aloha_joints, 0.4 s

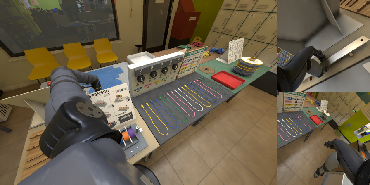R joints 110 55 -73 103 -99 95 -133, 532 -255 505, 0 0 -100, 100 0 0, 96, tips 15 -12 123, 21 106 124, 4 106 125, -13 107 122, -28 104 102. L joints 38 84 -89 52 140 -77 -157, 225 649 25, 2 7 -100, 25 97 8, 18, tips 15 -30 124, 23 -63 125, 6 -63 125, -10 -40 59, -20 -39 55. Torso joints 767. Base. Head 46 45. Camera 106 58 681, 49 50 -71, 72 -70 0
[0.665, 1.468, -1.562, 0.915, 2.442, -1.352, -2.738, 0.19, 0.015, -0.030, 0.124, 0.023, -0.063, 0.125, 0.006, -0.063, 0.125, -0.010, -0.040, 0.059, -0.020, -0.039, 0.055, 1.925, 0.952, -1.280, 1.802, -1.722, 1.658, -2.322, 1.00, 0.015, -0.012, 0.123, 0.021, 0.106, 0.124, 0.004, 0.106, 0.125, -0.013, 0.107, 0.122, -0.028, 0.104, 0.102, 0.767, 0.000, 0.000, 0.000, 0.802, 0.794]

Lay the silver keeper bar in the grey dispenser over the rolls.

[0.685, 1.521, -1.542, 0.979, 2.413, -1.364, -2.703, 0.03, 0.019, -0.065, 0.107, 0.021, -0.045, 0.118, 0.005, -0.046, 0.117, -0.010, -0.040, 0.059, -0.019, -0.037, 0.055, 1.925, 0.955, -1.279, 1.804, -1.721, 1.658, -2.322, 1.00, 0.015, -0.012, 0.123, 0.021, 0.106, 0.124, 0.004, 0.106, 0.125, -0.013, 0.107, 0.122, -0.028, 0.104, 0.102, 0.767, 0.000, 0.000, 0.000, 0.799, 0.794]
